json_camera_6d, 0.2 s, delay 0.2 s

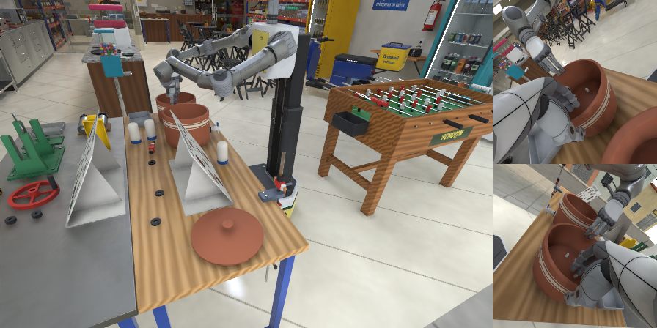R -467 -502 1692, -3 84 55, 11 55 -83, 44, tips 14 21 134, 25 80 136, 7 81 135, -11 43 72. L -439 -373 1494, -4 84 54, 11 54 -83, 43, tips 14 -21 134, 25 -81 135, 6 -80 135, -11 -43 72. Base. Camera 1481, 4 -84 -54
{"right": {"position": [-0.467, -0.502, 1.692], "rotation": [0.993, -0.037, 0.112, 0.114, 0.547, -0.829], "gripper": 0.044, "thumb": [0.014, 0.021, 0.134], "index": [0.025, 0.080, 0.136], "middle": [0.007, 0.081, 0.135], "ring": [-0.011, 0.043, 0.072]}, "left": {"position": [-0.439, -0.373, 1.494], "rotation": [0.993, -0.028, 0.116, 0.112, 0.542, -0.833], "gripper": 0.043, "thumb": [0.014, -0.021, 0.134], "index": [0.025, -0.081, 0.135], "middle": [0.006, -0.080, 0.135], "ring": [-0.011, -0.043, 0.072]}, "base": [0.000, 0.000, 0.000]}

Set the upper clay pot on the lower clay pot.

{"right": {"position": [-0.468, -0.480, 1.707], "rotation": [0.993, -0.033, 0.114, 0.113, 0.547, -0.830], "gripper": 0.044, "thumb": [0.013, 0.020, 0.134], "index": [0.025, 0.081, 0.136], "middle": [0.007, 0.081, 0.135], "ring": [-0.011, 0.043, 0.072]}, "left": {"position": [-0.440, -0.350, 1.510], "rotation": [0.993, -0.028, 0.115, 0.112, 0.541, -0.833], "gripper": 0.044, "thumb": [0.014, -0.021, 0.134], "index": [0.025, -0.080, 0.136], "middle": [0.006, -0.081, 0.135], "ring": [-0.011, -0.043, 0.072]}, "base": [0.000, 0.000, 0.000]}
